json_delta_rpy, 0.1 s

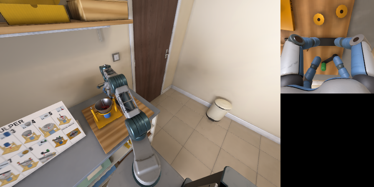R 704 -176 83, 0 0 -100, 73 -68 0, 56, tips 0 -38 158, 37 0 158, 0 37 158, -38 0 157. Base. Camera 0 105 701, 54 -52 -66, -70 -72 0

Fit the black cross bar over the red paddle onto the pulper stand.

{"arm": {"position": {"x": 0.0, "y": -0.1, "z": -15.7}}}
